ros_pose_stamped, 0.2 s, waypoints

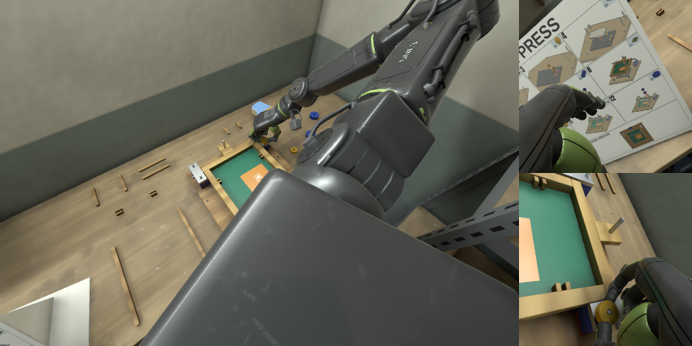R 296 -463 860, 0 0 -100, 89 46 0, 9, tips 15 30 106, 19 64 108, 7 45 62, -10 43 56, -22 42 51. L 330 357 969, 0 -1 -100, -91 42 0, 96, tips 15 12 123, 21 -106 124, 4 -106 125, -13 -107 122, -28 -104 102. Base. Head -57 57. Camera 57 -59 1382, 29 -45 -84, -84 -54 0
right_pose: {position: {x: 0.2962, y: -0.4627, z: 0.8596}, orientation: {x: -0.519, y: -0.855, z: 0.001, w: 0.002}}
right_gripper: {position: 0.0091}
right_thumb: {thumb_x: 0.0153, thumb_y: 0.0303, thumb_z: 0.1062}
right_index: {index_x: 0.0190, index_y: 0.0641, index_z: 0.1077}
right_middle: {middle_x: 0.0065, middle_y: 0.0448, middle_z: 0.0625}
right_ring: {ring_x: -0.0104, ring_y: 0.0434, ring_z: 0.0559}
right_little: {little_x: -0.0219, little_y: 0.0420, little_z: 0.0505}
left_pose: {position: {x: 0.3301, y: 0.3567, z: 0.9695}, orientation: {x: 0.539, y: -0.843, z: 0.001, w: 0.003}}
left_gripper: {position: 0.0960}
left_thumb: {thumb_x: 0.0150, thumb_y: 0.0120, thumb_z: 0.1231}
left_index: {index_x: 0.0211, index_y: -0.1057, index_z: 0.1242}
left_middle: {middle_x: 0.0040, middle_y: -0.1062, middle_z: 0.1253}
left_ring: {ring_x: -0.0126, ring_y: -0.1069, ring_z: 0.1215}
left_little: {little_x: -0.0282, little_y: -0.1044, little_z: 0.1022}
base: {forward: 0.0000, left: 0.0000, turn_left: 0.000}
head: {pan: -0.999, tilt: 1.001}

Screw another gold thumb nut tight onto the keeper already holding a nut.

right_pose: {position: {x: 0.2964, y: -0.4623, z: 0.8586}, orientation: {x: -0.522, y: -0.853, z: 0.002, w: 0.002}}
right_gripper: {position: 0.0158}
right_thumb: {thumb_x: 0.0150, thumb_y: 0.0255, thumb_z: 0.1063}
right_index: {index_x: 0.0192, index_y: 0.0665, index_z: 0.1073}
right_middle: {middle_x: 0.0065, middle_y: 0.0447, middle_z: 0.0629}
right_ring: {ring_x: -0.0102, ring_y: 0.0433, ring_z: 0.0558}
right_little: {little_x: -0.0212, little_y: 0.0412, little_z: 0.0511}
left_pose: {position: {x: 0.3308, y: 0.3567, z: 0.9692}, orientation: {x: 0.539, y: -0.843, z: 0.000, w: 0.003}}
base: {forward: -0.0005, left: -0.0004, turn_left: 0.000}
head: {pan: -0.999, tilt: 0.999}
